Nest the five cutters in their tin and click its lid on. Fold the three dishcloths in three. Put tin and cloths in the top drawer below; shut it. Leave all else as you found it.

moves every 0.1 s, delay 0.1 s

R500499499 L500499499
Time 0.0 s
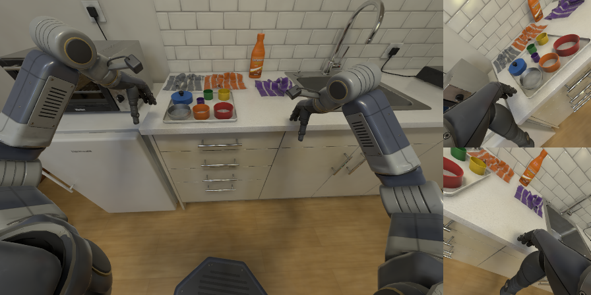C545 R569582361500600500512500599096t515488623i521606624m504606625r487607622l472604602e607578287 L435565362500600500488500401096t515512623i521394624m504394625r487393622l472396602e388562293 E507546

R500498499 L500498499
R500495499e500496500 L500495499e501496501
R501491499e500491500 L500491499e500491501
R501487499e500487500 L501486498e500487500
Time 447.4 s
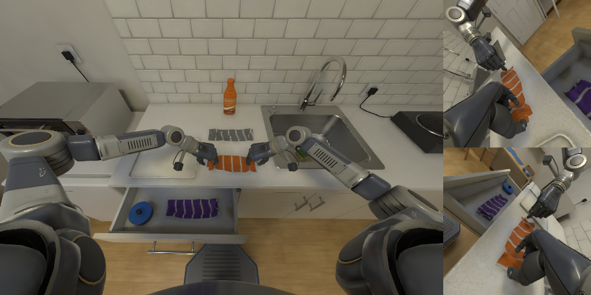C551 R537643344500599515400500500020t515523624i515572626m506544574r490540566l479539560e610592278 L485643344500599515400500501020t515478624i515428625m506457574r490459566l479460559e397566301 E500552

hold
R499500498 L501500499501499499500t500499500i500501500
R498502498 L503502499501498498500t500492499i500507499m500500499r500500499l500500499
R497503497 L505504498500497496500t500499500i500501500m499500500r500501500l500501500
R497504497 L506505497500496495500t500492499i501508499m500500499r500500499l500500499
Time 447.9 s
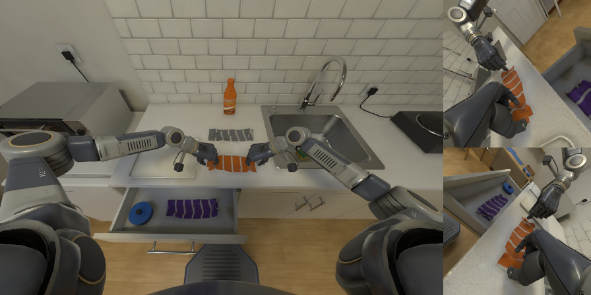C551 R537644343500599515400500500020t515523624i515572626m506544574r490540566l479539560e610592278 L486644344501599515400501499017t515476624i515430625m506457574r490459566l479460559e397567300 E500552

R497505496 L507505498500496495500t500502501i500500501m500500501r500500501l500500501e500508498
R497505496 L507504498500496495500t500495499i500505499m500500499r500500499l501500500e500508498
R497504497 L506503498501496496500t500503501i499497501m500500501r500500501l500500501e499508497
R498503498 L504503498501497497500i499498500e500507498
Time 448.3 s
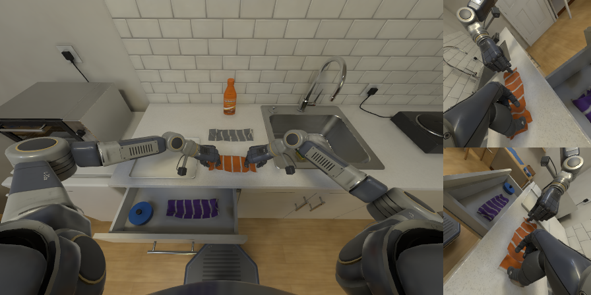C551 R536646342500599515400500500020t515523624i515572626m506544574r490540566l479539560e609594277 L489646343508599515401509493012t515472624i516434625m506457574r490460566l479461559e397571299 E500552

L501502498500499498500e500504499
L500500499
hold
hold
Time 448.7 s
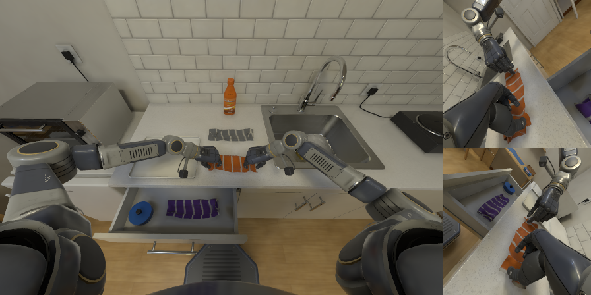C551 R535647342500599515400500500020t515523624i515572626m506544574r490540566l479539560e609594277 L490647343511598516401512490015t515474625i515432625m506457574r490460566l478461560e396572298 E500552

L500504499
R500500498 L500508499
R500501498 L500508498
R500502499 L500506498
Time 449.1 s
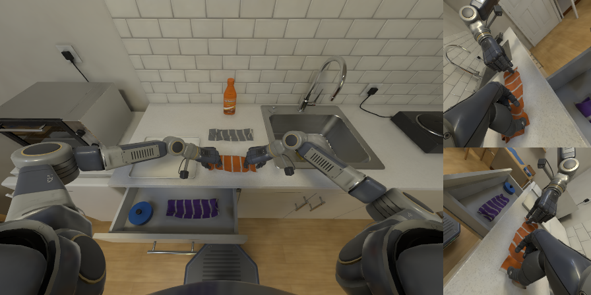C551 R535647342500599515400500500020t515523624i515572626m506544574r490540566l479539560e609594277 L490649343511598516401512490015t515474625i515432625m506457574r490460566l478461560e397573298 E500552

R500503499 L499504499
R500503499 L499503499
R500503499 L500502498
R500504500 L500502497t500501500
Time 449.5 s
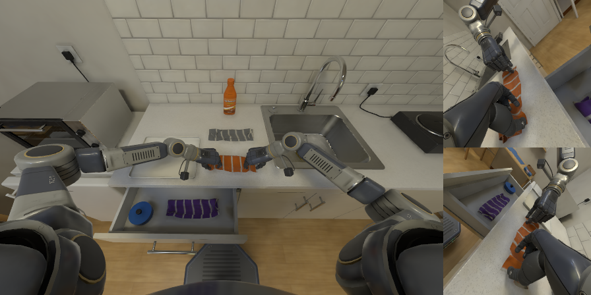C551 R535648342500599515400500500020t515523624i515572626m506544574r490540566l479539560e609595277 L490651343511598516401512490014t515474625i515432625m506457574r490460566l478461560e397575298 E500552

R500504500 L500502495t500502500
R500504499 L499502493
R500503499 L499501492t502502500
R500503499 L500501492500500501500
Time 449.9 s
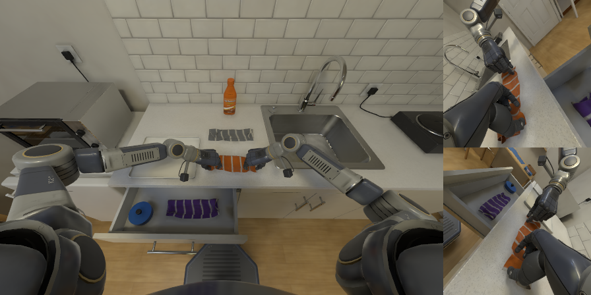C551 R535650342500599515400500500020t515523624i515572626m506544574r490540566l479539560e608596276 L490651342510598516401512491014t512473624i515432625m506457574r490460566l478461560e397574298 E500552

R499503499 L501503495499500507500t504503500
R499502499 L502504497498500511500e521469525
R500502499 L502503498499500508500t504503501e517478518
hold
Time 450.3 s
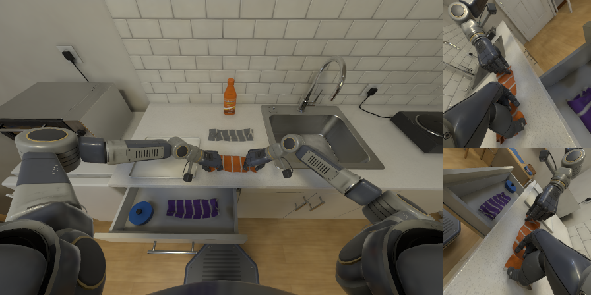C551 R535652342500599515400500500020t515523624i515571626m506544574r490540566l479539560e608597277 L490652341500599515400501491015t514475624i515432625m506457574r490460566l478461560e401567304 E500552

L498502498500500501500t502498500i501502500
Rt500499500 L498502498t502493499i501507499m500500497r500500498l501500498
Lt501490498i501511498r500500497
R500502499 Li501509498m500500497r500500497l501500497
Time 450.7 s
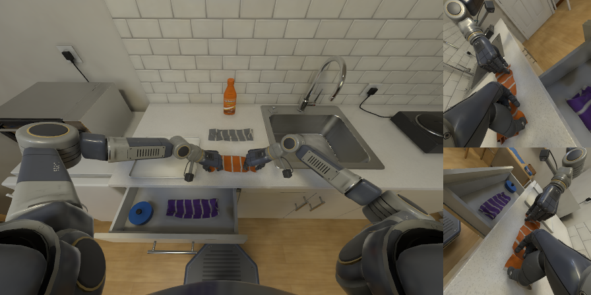C551 R535651342500599515400500500020t515523624i515571625m506544574r490540566l479539560e608596277 L491651341499599515400500491011t516472624i516436625m506457573r490460565l479461559e402564305 E500552

Lt500497500i500503500m500500497r500500497
Ri499499500 Lt500501501i500499501m500500497r500500497l500500498
Rt500501501i499497500 Lt500500501i500499501m500500497r500500497l500500498
R499502499t500504500i500495500 L500501500t501493499i501506499r500499498l500499498
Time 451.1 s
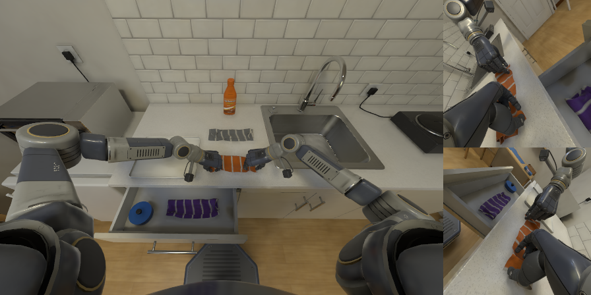C551 R535651342500599515400500500020t515522624i515571625m506544574r490540566l479539560e608596277 L490652340499599515400500491003t515467623i516442624m507457569r490460562l479461556e402564305 E500552

Rt500505500i500494500 Lt501486496i502513496m500499498r500499498
R498502499500500500500t501506500i501494500 L501501500t501484494i502515494m500500497r500499498l500499498
R497502499t501505500i501494500 L502501500t501487495i502512495m500500497r500499497l500499498
Rt501504500i501493500 Li502512495m500500497l500499498
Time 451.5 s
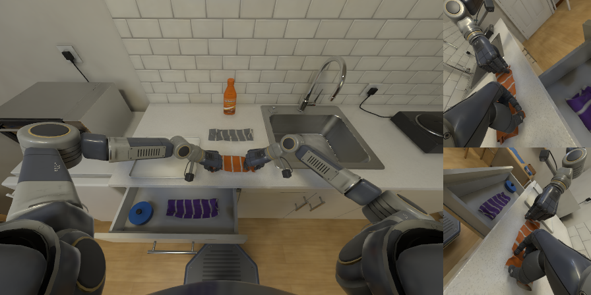C551 R535651342500599515400500501013t514527624i515566626m506544574r490540566l479539560e608596277 L491652341498599515400500491000t516462622i517447623m507456566r490459559l478459553e403564305 E500552

R498503499t501505500i501493500 L502500499m500499498l500499498
Ri501493500 L502500500t501487495i502513495r500499499
R499503499t500505500i501492499 L502501500t501486495m500499499
R499503499t500505500i501491499 L502501500r499499499
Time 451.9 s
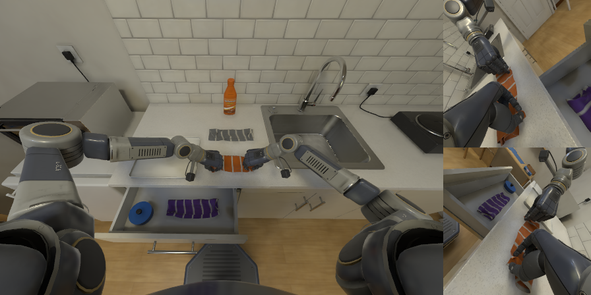C551 R534651342499599515400499501005t515532625i515560627m506544574r490540566l479539560e608597277 L492652341499599515400500491000t516462622i517447623m507455563r490458557l478458551e403564306 E500552

R499503499t500505500i501491499 L502501500
Rt500505500i501492499
Rt500505500i501492498 Lt501485495i502513494
Rt500506500i501494498
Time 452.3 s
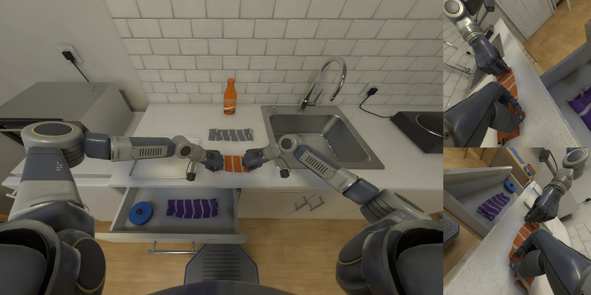C551 R533651342499599515400499501000t515537625i516553626m506544574r490540566l479539560e607597278 L492652341499599515400500491000t516462622i517447623m507455563r490457556l478458551e404565306 E500552

Rt501504499
R500503499t501512496i502486495m500500498r500501498l500500498
Rt502519492i504478491m500500497r500500497
Rt503522491i505476489m500500497r500500497l501500497
Rm500500497r500500497
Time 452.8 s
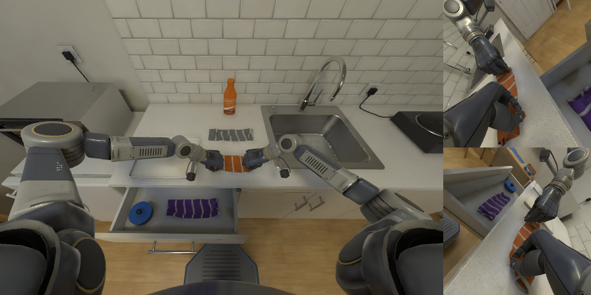C551 R533651342500599515400500501000t514538625i516553626m506544572r490540564l479539558e607597278 L492652341498599515400500491000t516461623i517446624m507455563r490457556l478458551e404565306 E500552

Rm500500497r500500497l501501497
Rm500500497r500500497
Rm500500497r500500497l500500498
R500501499m500500497r500501497l500500498 L500499499
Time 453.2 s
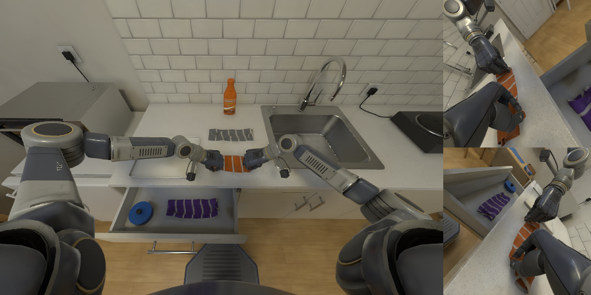C551 R533651342500599515400500501000t515538625i516552626m506544568r490540560l479540554e607597278 L492652341498599515400500491000t516461623i517446624m507455563r490457556l478458551e404564306 E500552

R500498499m500500497l500500498 L500496500
R500494500m500500497r500501498l500501498 L500492501i503515494
R500489501m500500497r500501498e502492505 L500488501500501500500t501490496i502510496r500499499
R500487501m500501498 L499487501500502500500t500496499i501505499
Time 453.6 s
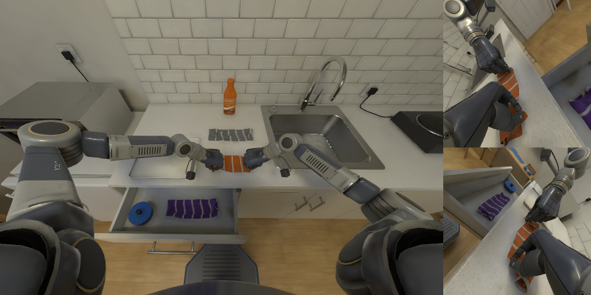C551 R533649342500599515400500501000t515538625i516552626m507544564r490541558l479540552e607596277 L492649341498599515400500491000t516461623i517446624m507455563r490457556l478458551e403564306 E500552

R500487502r499501499l500501499 L499488502500503500500
R500487502r499501499 L500488503500503500500
R500487503 L500487504500503500500t500494498
R500487503r500501499 L499487504500503500500
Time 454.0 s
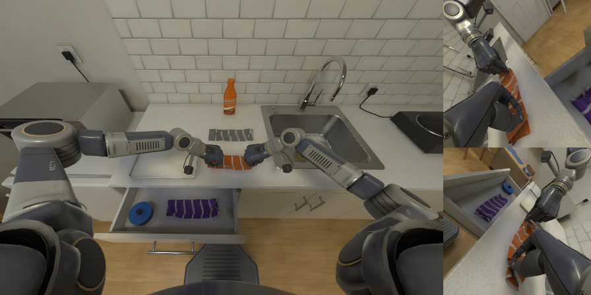C551 R533644344500599515400500501000t515538625i516552626m506545563r490542556l478542551e608593280 L492644343499599515400500495000t516462623i517446624m507455563r490457556l478458551e402563305 E500552

R501488503 L499488504500503500500i501505498e500500500
R501490503 L499491503500503500500e501499501
R500493502 L500493502e501499501
R500497500 L500496501500501500500e500501500
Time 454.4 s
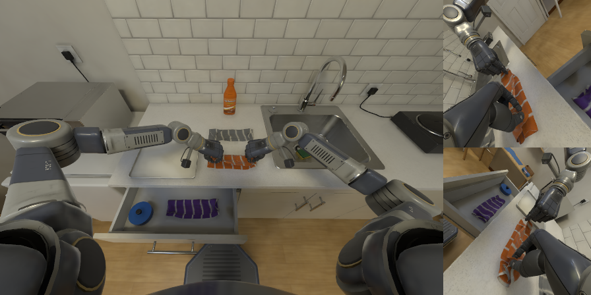C551 R534639346500599515400500500000t515538625i516552626m506545563r490543556l478542551e609591281 L492639345500599515400500500000t516462623i517446624m507455563r490457556l478458551e402562305 E500552

Le500501500
hold
hold
R500495501 L498495501
